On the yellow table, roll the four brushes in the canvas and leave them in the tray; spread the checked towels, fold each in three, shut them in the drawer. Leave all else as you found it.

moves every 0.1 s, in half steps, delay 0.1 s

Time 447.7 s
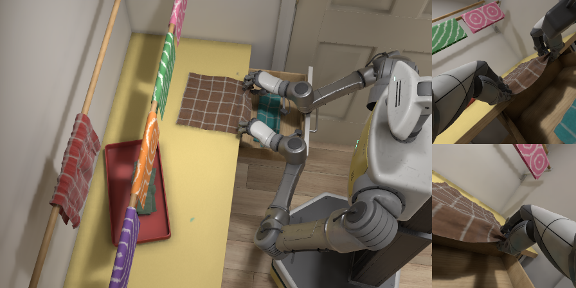C562 R536919531446579530431439539008t516536635i525560636m507561636r489560631e664884530 L532919484449579535565562456000t518455635i527444636m506442634r488450631e551893370

R506496501t501506500i500494500m500493500r500495500 Lt501490497
R508496498i500494499m500494500r500495500 Lt501490497
R508498498t501505500i499494498m500494499r500495500 Lt501490497
R504498499t501507500 Lt501490497
Rt501507498i499497499 Lt501490497
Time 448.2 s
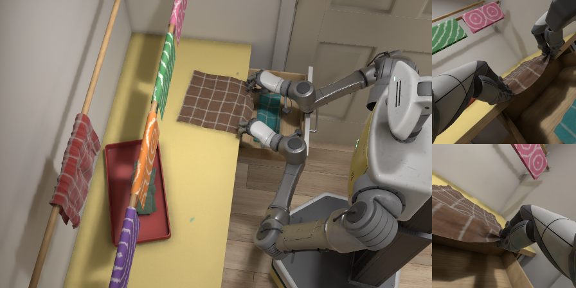C562 R537918531446579530431439539000t517539636i525552635m507554636r489552632e665883530 L532919484449579535565562456000t518454635i527444636m506441634r488450631e551893370

Rt502519494i498492497m499493497 Lt501490497
R501498498t504530488i496486494m498490495 Lt501490497
Rt504534485i495484492m498489494 Lt501490497
Rt504533485 Lt501490497
Rt504532485 Lt501490497
Rt504531486 Lt501490497
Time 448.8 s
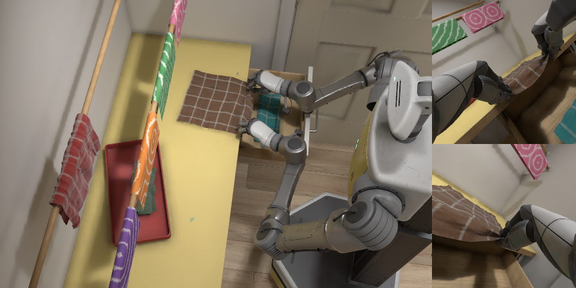C562 R537918531446579530431439539000t517542635i525553635m504552636r489551632e665883530 L532919484449579535565562456000t518454635i527444636m506441634r488450631e551893370

Rt504531486 Lt501490497
Rt504531486 Lt501490497
Rt503528487i496485493m502492495r500502500 Lt501490497
R500496498t501516493i498495497m502500498r500507500 Lt501490497
R500494498t499499498i500508500m502511500r500512500 Lt501491497
R501492498t499492500i501511500m500513500r500515501e496494509
R501492498t498489500i501513500m500513500r500509500
Ri500509500m500507500r500505500 Lt501490497
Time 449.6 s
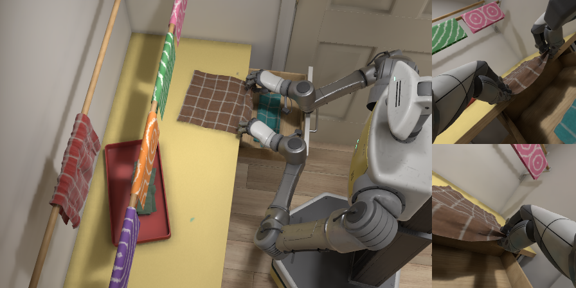C562 R537918531446579530431439539002t517542633i525559635m507561635r489562632e665882531 L532919484449579535565562456000t518454635i527444636m506441634r488450631e551893370

R502494500t499497500i500504500m500502500 Lt501490497
R506494499 Lt501490497
R510494498i500499500 Lt501490497
R514494497t500501500 Lt501490497
R514496497 Lt501490497
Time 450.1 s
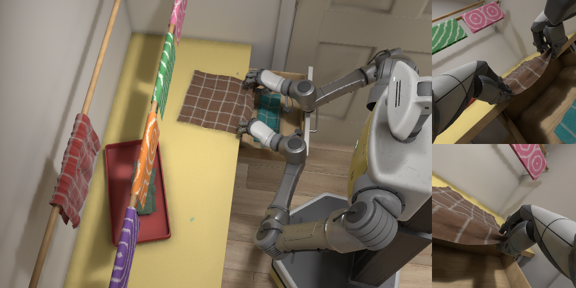C562 R538917531446579530431439539017t516534634i525567635m507567635r489567632e666881532 L532919484449579535565562456000t518454635i527444636m506441634r488450631e551893370

R514496497 Lt501490497
R512498497 Lt501490497
R512498497 Lt501491497
R511498495
hold
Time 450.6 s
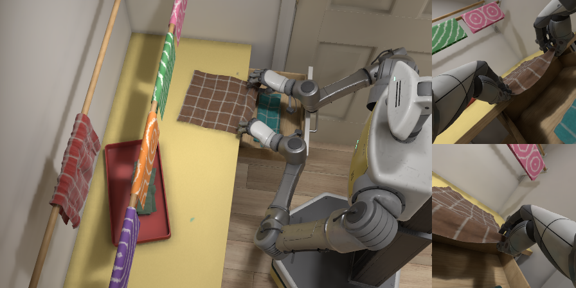C562 R541916531446579530431439539016t516534634i525567635m507567635r489567632e669881531 L532919484449579535565562456000t518454635i527444636m506441634r488450631e551893370

Lt501490497
Lt501490497
Lt501490497
Lt501490497
Lt501490497
R501496498 Lt501490497
R506494499 Lt501490497
R510494498 Lt501490497
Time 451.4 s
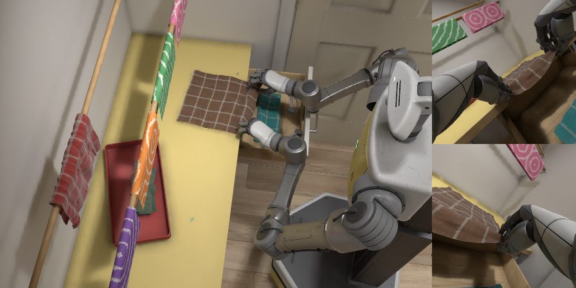C562 R542916530446579530431439539016t516534634i525567635m507567635r489567632e670880531 L532919484449579535565562456000t518454635i527444636m506441634r488450631e551893370

R514494497 Lt501491497
R514494497
R512494497
R509496496 Lt501490497
Lt501490497
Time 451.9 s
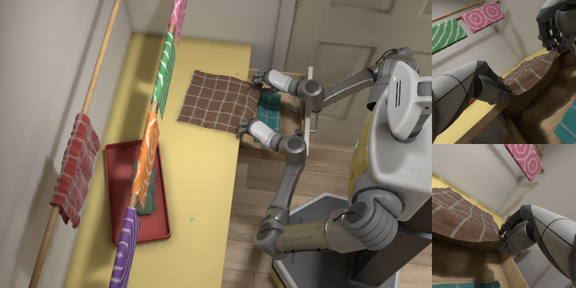C562 R545915530446579530431439539016t516534634i525567635m507567635r489567632e672879531 L532919484449579535565562456000t518454635i527444636m506441634r488450631e551893370

Lt501490497
Lt501490497
Lt501490497
R500498498t500503500i500498500m500497500r500496500 Lt501490497
R498500500t501504500i500496500m500495500r500494500 Lt501490497
R496502501t501504500m500495500 Lt501491497
R494504501t501504500i500496500m500495500r500494500
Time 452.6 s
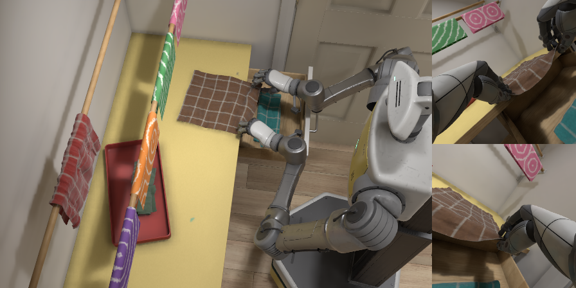C562 R545916530446579530431439539010t516537634i525564635m507563635r489563632e673879531 L532919484449579535565562456000t518454635i527444636m506441634r488450631e551893370

R496502499t501504500i500496500m500495500r500494500
R498500499i500496500m500495500r500494500 Lt501490497
Rt501504500i500495500m500495500r500494499 Lt501490497
Rt501504500i500495500m500495500r500495499 Lt501490497
Ri500495500m500494500 Lt501490497
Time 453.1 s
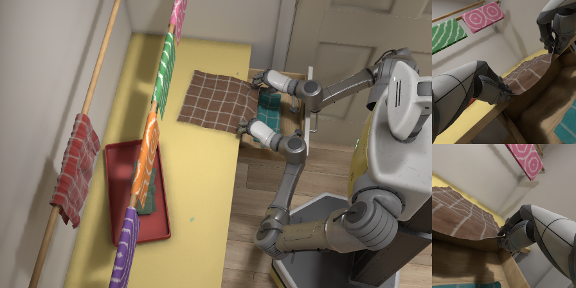C562 R544916531446579530431439539000t517542634i525558636m507556636r489554631e672880531 L532919484449579535565562456000t518454635i527444636m506441634r488450631e551893370

Rt501505500i500494499r500498500 Lt501490497
Rt501504500i500494499 Lt501490497
Rt502513496i498493498m499494497 Lt501490497
Rt503525490i496487495m499490495 Lt501490497
Rt504534485i495483492m498487493 Lt501491497
